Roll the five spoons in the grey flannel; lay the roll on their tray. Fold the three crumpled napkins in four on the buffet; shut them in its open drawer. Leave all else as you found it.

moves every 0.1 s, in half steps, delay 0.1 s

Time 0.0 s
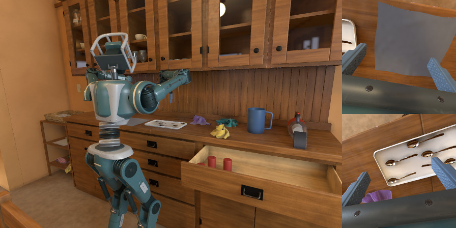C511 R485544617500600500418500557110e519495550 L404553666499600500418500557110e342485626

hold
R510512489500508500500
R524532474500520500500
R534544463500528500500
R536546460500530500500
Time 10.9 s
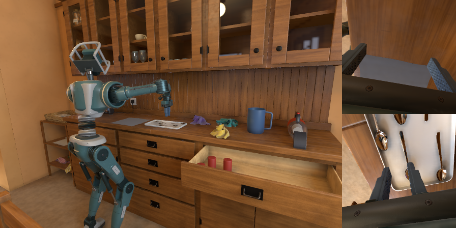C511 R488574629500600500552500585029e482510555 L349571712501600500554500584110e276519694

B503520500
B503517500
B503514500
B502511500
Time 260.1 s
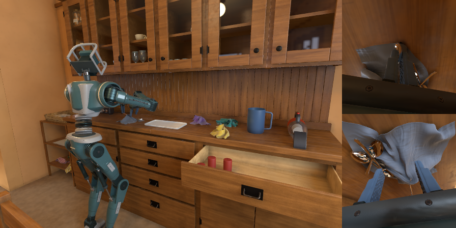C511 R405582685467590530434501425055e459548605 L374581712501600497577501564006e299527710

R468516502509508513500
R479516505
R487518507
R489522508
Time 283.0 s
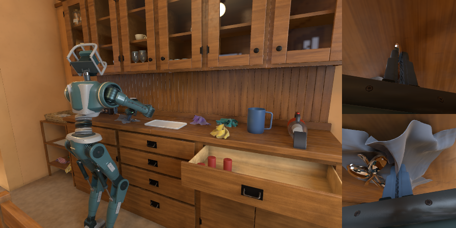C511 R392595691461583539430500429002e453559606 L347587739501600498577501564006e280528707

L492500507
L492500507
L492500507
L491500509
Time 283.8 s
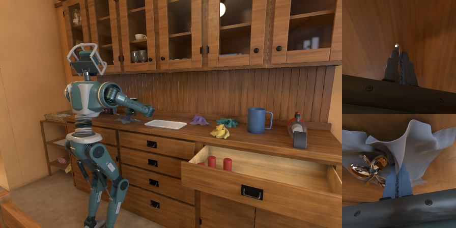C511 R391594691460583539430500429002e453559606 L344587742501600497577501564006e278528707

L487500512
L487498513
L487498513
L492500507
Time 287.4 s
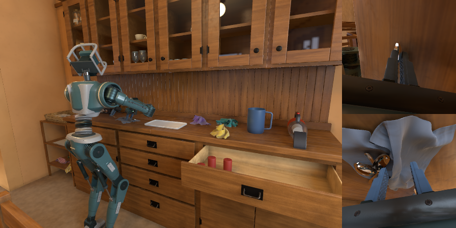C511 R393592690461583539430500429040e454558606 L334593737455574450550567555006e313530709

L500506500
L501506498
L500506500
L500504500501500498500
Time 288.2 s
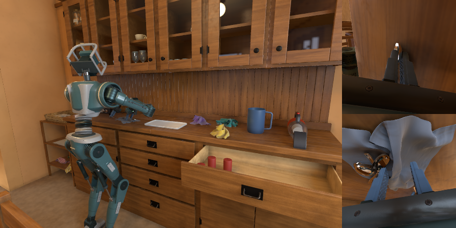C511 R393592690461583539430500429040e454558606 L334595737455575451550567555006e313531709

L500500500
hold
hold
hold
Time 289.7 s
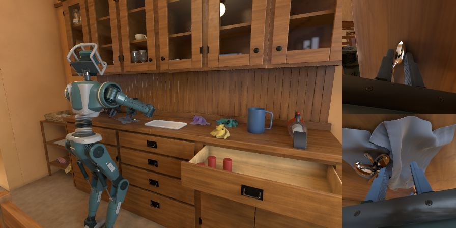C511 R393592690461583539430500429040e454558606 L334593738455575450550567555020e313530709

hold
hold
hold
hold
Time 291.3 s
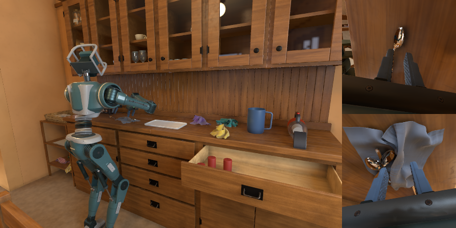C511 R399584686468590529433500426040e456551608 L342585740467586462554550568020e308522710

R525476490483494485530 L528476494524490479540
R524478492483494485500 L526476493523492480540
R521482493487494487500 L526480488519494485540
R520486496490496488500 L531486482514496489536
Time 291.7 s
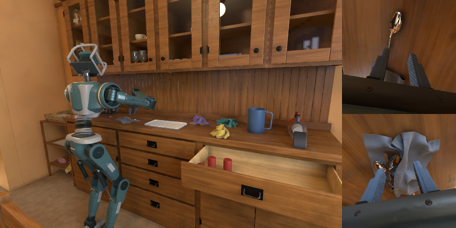C511 R404579684477596516436498423055e456544613 L348580738483596477555529578038e296516710

R521492502494496490500 L535490475511498492500e492486498
R524492505495496488500 L541490467511500492500e498484499
R529492505493496487500 L548490459511500492500e503486499
R529490505491494487500 L555488454512500490500
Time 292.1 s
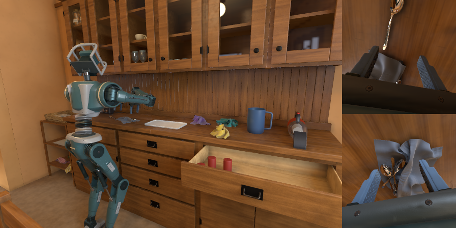C511 R409577685485598510439499421070e455539615 L356578732490598486556518581070e293513710

R530490506489494486500 L557486453513500491500
R529488505492496485500 L553488457513500491500
R525490504495496488500 L543490463511500492500
R521492504496496491500 L535492471507500495500
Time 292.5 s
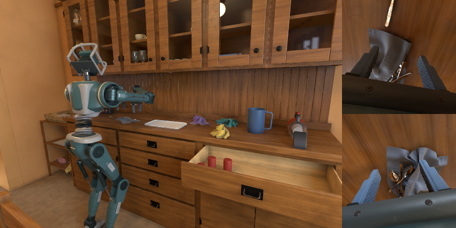C511 R415574686495600504442500419070e453534619 L368575722496600495556506582070e296511710

R516496504495498493500 L530494477506500496500
R512496504496498494500 L520496483504500496500
R506498501 L512496490e505490498
L504498496501500498500
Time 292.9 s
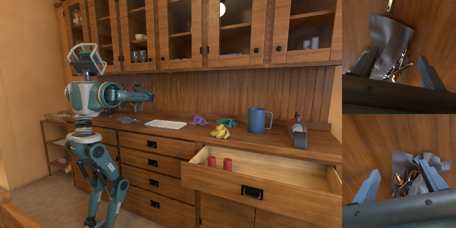C511 R419573686500600500443500418070e453532620 L373574718500600500557500583070e299510710

hold
L500500500
hold
hold
Re504472500
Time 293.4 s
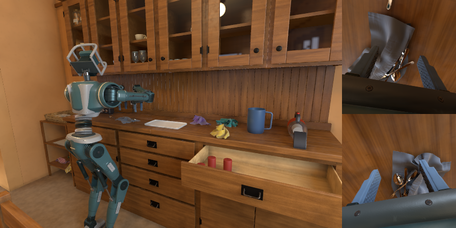C511 R419573686500600500443500418070e453532620 L373573717500600500556500583070e299509710

Re511440496
Re506430496
R500498500498500499500e501432498 Le500494500
Re496432500
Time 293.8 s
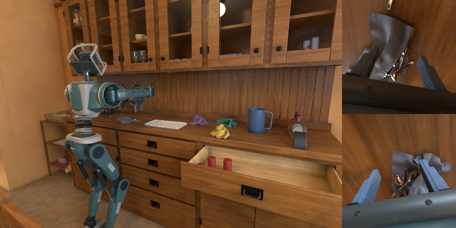C511 R419573686500600500443500417070e454522620 L374573718500600500556500583070e299509710

Re491436500
R500500500e487430498
Re482434500
Re477436502
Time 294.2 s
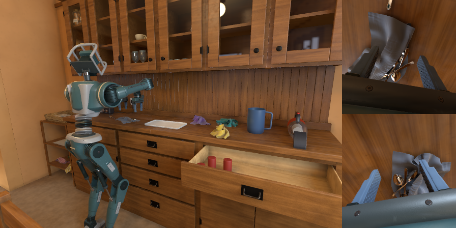C511 R419573686500600500444500417070e452507620 L373573717500600500557500582070e299509710

Re472438502
Re467440503
Re464444504
R500500500500500500460e459448506 L500500500500500500460
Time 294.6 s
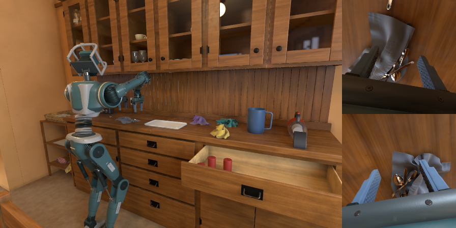C511 R419573686500600500444500417070e446494621 L373573717500600500557500582070e299509710

R496502498500500500460e467462503 L499502497500500500460
R491502496500500500460e483482503 L497502496500500500460
R482502491500500500460 L497502492500500500460
R472504488500500500461 L495504488500500500461
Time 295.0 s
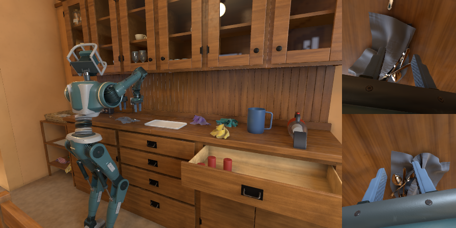C511 R418574686500600500444500417042e440486621 L373574717500600500557500582042e299509710

R461506485 L491506482
R453508478 L489508477
R442510473 L487510473
R434512471 L486512470
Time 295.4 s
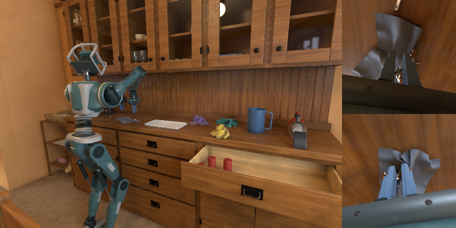C511 R409575682500600500444500417006e437484622 L371575713500600500557500582008e297509710

R434512471 L486512470
R439510474 L488510471
R450508479 L489508477
R462506483 L491506482
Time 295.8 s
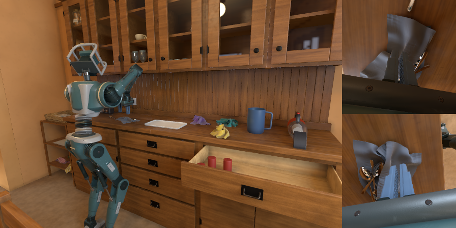C511 R395577676500600500444501417005e431481624 L368577706500600500557500582005e294510709

R471506486498500499500 L496504487
R480504490 L497504492
R488502496 L498502495
hold
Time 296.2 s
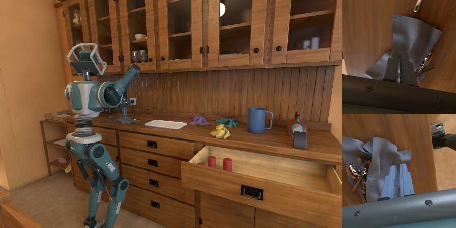C511 R389578673501600500444500417005e427480626 L367578704500600500557500582005e293510709

hold
hold
R500504500500496500500 L497504501
R499508497500490500500 L494508504
R497514496500480500500 L488516505
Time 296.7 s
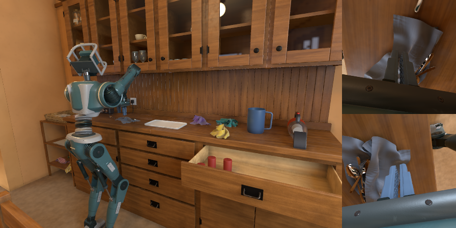C511 R389579674501600500445500416005e427480626 L367579704500600500557500582005e293511709

R496520496499474502500 L484522505
R492526494501468503500 L481526506
R493528492502466501500 L480526508
R493528492500466500500 L480526508
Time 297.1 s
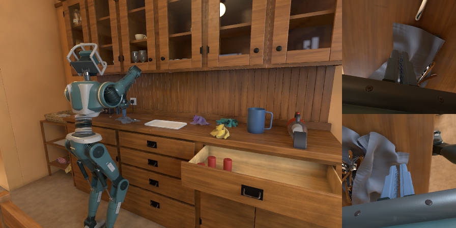C511 R388584672500600500464500407005e428483627 L363584705500600500557500582005e290513709

R494526495500468500500 L482528509
R497528496500478500500 L488530505
R499530497500490500500 L494530504
R498532499 L497532501e506504501
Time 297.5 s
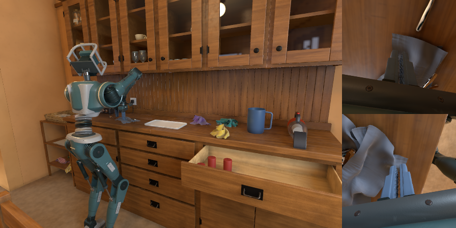C511 R387590671500600500483500401005e428487630 L360590707500600500557500582005e287516709

R499530502 L500530500e508506502
R500524500500500500500 L500522500
R500516500 L500516500
R500508500 L500510500
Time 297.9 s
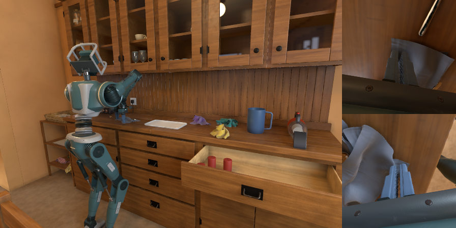C511 R386596671500600500483500401005e427490632 L360595707500600500557500582005e288517709

R500502500
hold
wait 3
R500502500 L500502500
R500504500
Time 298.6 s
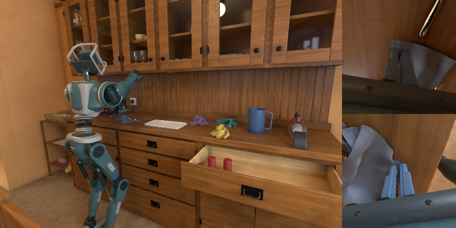C511 R386596671500600500483500401005e427491632 L360596707500600500557500582005e288518709

R500504500 L500504500
R500504500 L500504500
R500504500 L500504500
R500504500 L500504500
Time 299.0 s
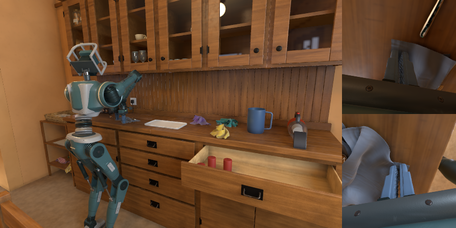C511 R386597671500600500483500401005e427491633 L360597707500600500557500582005e288518709

R501506498 L498504499
R504506496 L497504496
R505504494 L495504493
R509504491 L494504490
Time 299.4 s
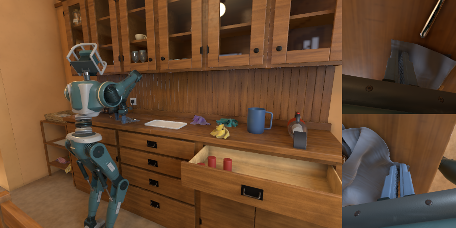C511 R387597671500600500484500401005e427491633 L360597706500600500557500582005e288519709

R511504488 L491504487
R514504485 L489504486
R514504485 L488504485
R517504484 L488504483
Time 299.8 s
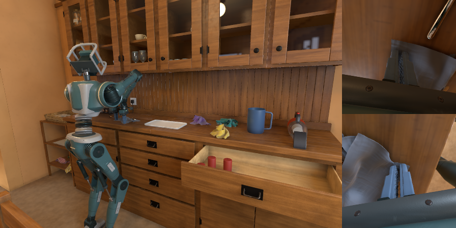C511 R389597668500600500483500401005e428490631 L358597704500600500557500582005e287519709

R518504482 L488504480
R519504480 L487504478
R520504479 L484504478
R520504479 L484504478
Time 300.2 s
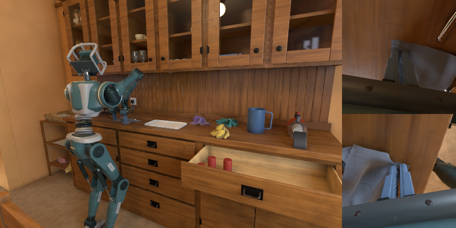C511 R392597665500600501483500401005e431488629 L356597700500600500557500582005e285519709

R520504479 L485504477
R520504479 L487504478
R519504480 L486504479
R517504479 L486504479
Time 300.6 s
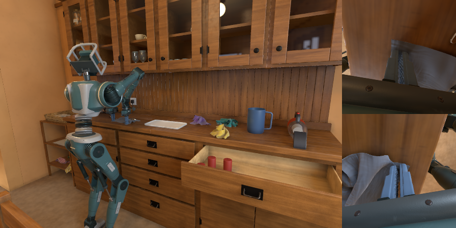C511 R396597661500600500484500401005e433486627 L353597695500600500557500582005e282519708

R516504481 L487504482
R515504483 L487504482
R514504485 L488504485
R513504487 L489504486
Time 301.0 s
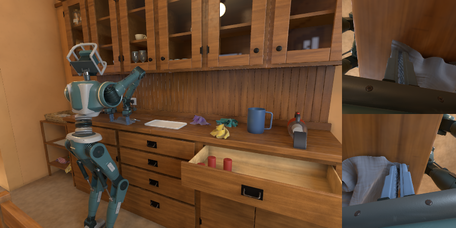C511 R399597657499600501484501401005e436485624 L350597691501600500557500582005e280519708

R513504488 L492504489
R510504489 L493504492
hold
R505504494 L495504497
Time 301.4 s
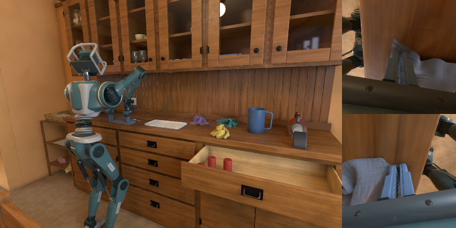C511 R401597656499600501484501401005e437484623 L349597689501600500557500582005e279520707

hold
R504504497
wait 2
R504498497 L496500500
R504492497498500499540 L497492501499500502540
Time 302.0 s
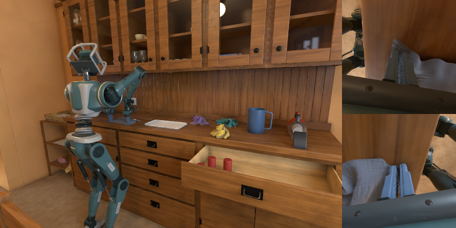C511 R401597655499600501484501401005e437484623 L349597689501600500557500582005e279520707

R502478501500500500540 L499478502499500502540
R503466504500500500540 L503466504500500500540
R510460512500500500540 L510460512500500500540
R519458521500500500535 L516458522500500500534
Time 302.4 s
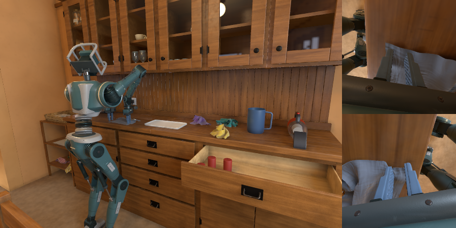C511 R401593655500600500484500401025e438482620 L349593690500600500557500582026e278518707

R521462522 L517460524
R518468518 L514468521
R511476514 L510478516
R507486508 L506486510
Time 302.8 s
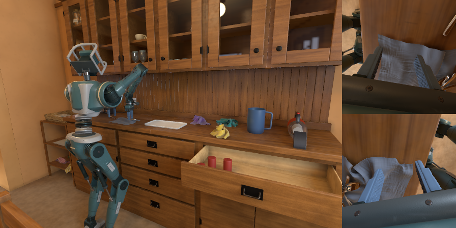C511 R405584659500600500484500401060e442480615 L352585694500600500557500582060e280515707

hold
R502498501
hold
L500500500
hold
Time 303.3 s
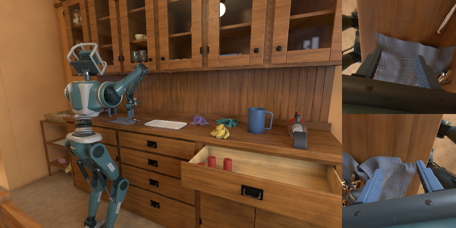C511 R406582660500600500484500401060e442479614 L353583696500600500557500582060e280514707

Re525528495
Re549556491
Re556570490
Re549572491
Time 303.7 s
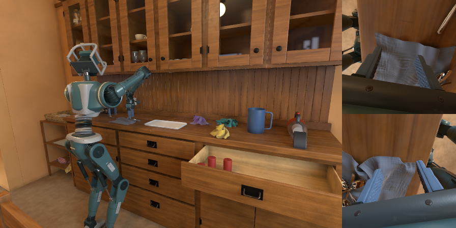C511 R406582660500600500484500401060e447485613 L353583696500600500557500582060e280514707

R499500502e542576492
Re538578492
Re530578493
Re527584491
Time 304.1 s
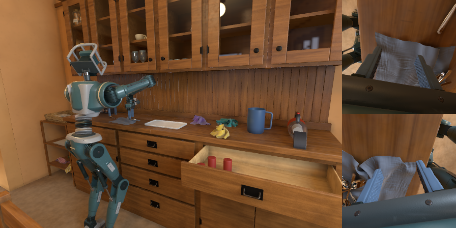C511 R406582661500600500484500401060e457501611 L353583696500600500557500582060e280514707

Re520584492
Re512582495
Re505584494 Le500502500
R502500501e500584496 Le504492500
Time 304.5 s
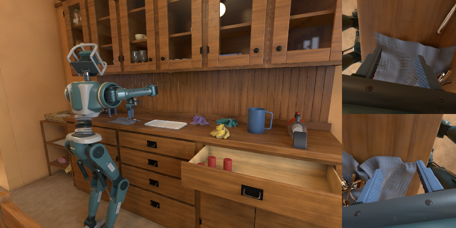C511 R406582661500600500484500401060e461519610 L353583696500600500557500582060e280515707

Re496574496
hold
hold
hold
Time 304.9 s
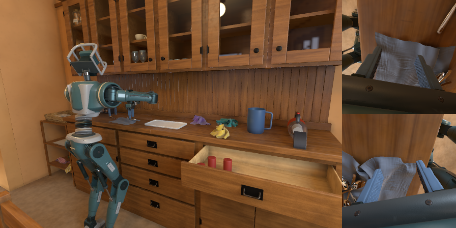C511 R407583661499600500483500401060e461533609 L353583696500600500557500582060e280514707

R500498504500502500510 L503500504500500500510
R502498510500504500500 L507498508
R504496518500508500500 L512496513
R507492526500512500500 L516492517
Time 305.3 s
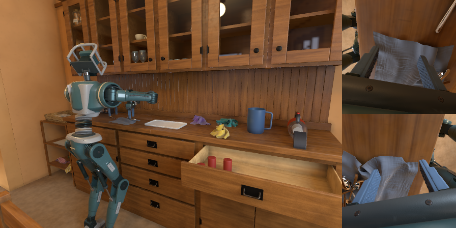C511 R407582662500600500481500402070e461533610 L354582697500600500557500582070e281513707

R511490537500516500500 L523490525
R512488544500520500500 L528488530
R515486550500524500500 L531486536
R515484555503526499500 L534484539
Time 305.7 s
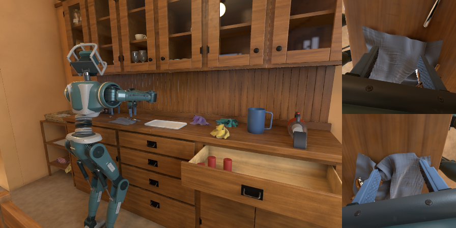C511 R409580670500600499469499405070e458532613 L359580702500600500557500582070e285513708

R515484555503526499500 L535486538
R512486548500522500500 L530488533
R510490538500516500500 L525488526
R510492530501514498500 L519490521
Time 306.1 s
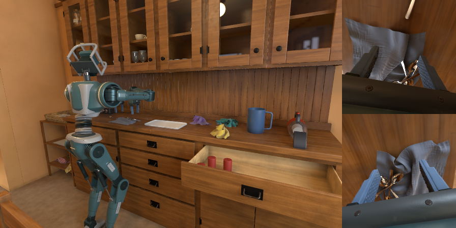C511 R412577681500600500452500412070e454530619 L366577710500600499557501582070e291512709

R505494521501510498500 L513494513503500499500
R503496513500506500500 L508498511
R502498505 L504498506
hold
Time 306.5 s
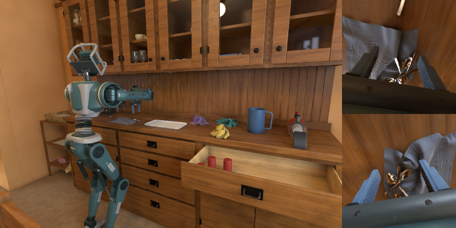C511 R413576685500600500447500415070e452528621 L369576713500600500557500582070e294512710

hold
hold
R494502499500496500460 L500502500500500500460
R486504497500490500460 L501504503500500500460
R474508494500482500460 L499508506500500500460
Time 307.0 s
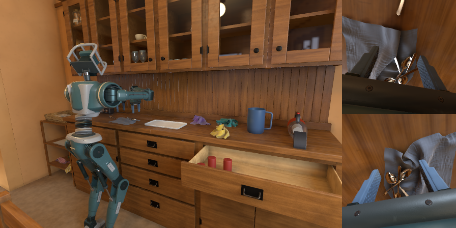C511 R413576685500600500448500415065e452528622 L369576713500600501557500582070e294512710

R466510492500476500460 L499510506500500500460e504498500
R456512489500468500461 L500512509500498500460
R450512488500464500500 L501512512500500500465
R450512488500464500500 L499516511
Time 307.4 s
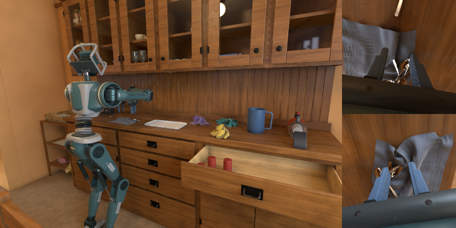C511 R406578684500600500463500407029e450530623 L369578714500600501556500583034e295512710

R450514488500464500500 L499516511
R451514486500464500500 L499514511
R449514486500462500500 L499514511
R450512488500462500500 L500514509
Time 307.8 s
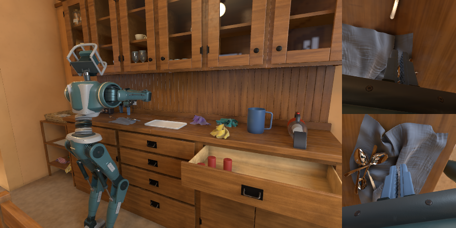C511 R395581681500600500490500400006e446531627 L369581717500600500557500582006e295514710

R450512488500464500500 L500514509
R451512486500464500500 L499514511
R451514486500464500500 L499514511
R452512489500466500500 L499514511
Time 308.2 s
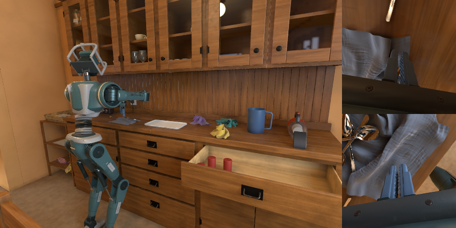C511 R384583678500600500518500402006e441532630 L369584719500600500557500582006e295515710

R455512491500468500500 L500514509
R466514492500476500500 L499512506500498500500
R480516495499484502500 L500514504
R490524497 L501522503
